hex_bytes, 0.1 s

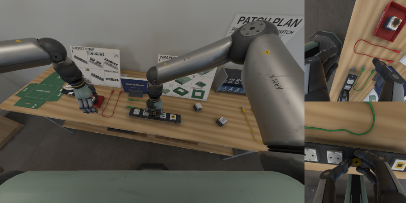R 14 570 346, 0 100 -1, 100 0 4, 19, tips 0 -16 143, 23 7 143, 0 21 147, -23 8 143. L -338 474 352, 1 100 0, -11 0 99, 89, tips 0 54 145, 23 -53 147, 0 -52 147, -23 -53 147. Base. Head 0 52. Camera 1419, 0 79 61, 100 0 0

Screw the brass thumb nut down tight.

800800800802803AD5F798007E180C80080F8048008168098008108048008008008008008004A4800800800800800800800800800800800800800800800800800
